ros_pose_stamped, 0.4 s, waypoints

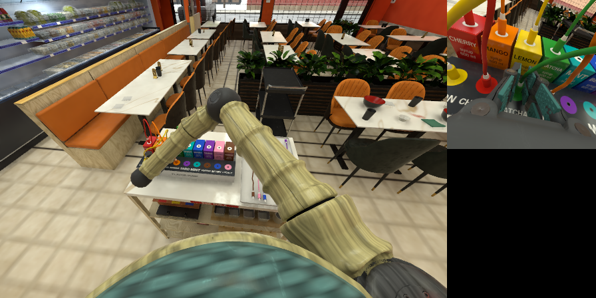R 775 198 1008, 86 -27 -44, -30 -95 0, 14. Base. Head -11 46. Camera 125 -17 1688, 68 -13 -72, -19 -98 0
pose: {position: {x: 0.7752, y: 0.1982, z: 1.0080}, orientation: {x: 0.838, y: -0.129, z: 0.525, w: 0.078}}
gripper: {position: 0.0139}
base: {forward: 0.0000, left: 0.0000, turn_left: 0.000}
head: {pan: -0.196, tilt: 0.801}

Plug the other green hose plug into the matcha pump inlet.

pose: {position: {x: 0.7771, y: 0.1978, z: 1.0000}, orientation: {x: 0.840, y: -0.124, z: 0.522, w: 0.077}}
gripper: {position: 0.0003}
base: {forward: 0.0001, left: 0.0000, turn_left: 0.001}
